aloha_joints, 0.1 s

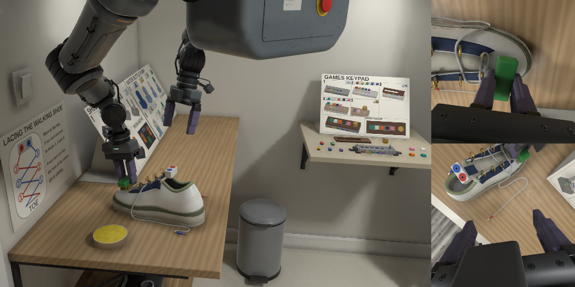R joints 61 38 -84 105 -70 -17 54, 403 -97 239, -2 26 -97, 100 9 0, 94. L joints 50 8 -77 48 -72 -24 58, 455 62 87, -15 -7 -99, 88 45 -17, 27. Torso joints 645. Base. Camera -542 642 648, 68 -64 -36, -68 -73 3
[0.872, 0.141, -1.336, 0.846, -1.248, -0.424, 1.016, 0.29, 1.061, 0.657, -1.463, 1.825, -1.228, -0.292, 0.943, 1.00, 0.645, 0.000, 0.000, 0.000]

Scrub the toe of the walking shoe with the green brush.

[0.859, 0.172, -1.333, 0.890, -1.247, -0.431, 1.025, 0.00, 1.060, 0.656, -1.463, 1.826, -1.228, -0.293, 0.945, 1.00, 0.645, 0.000, 0.000, 0.000]
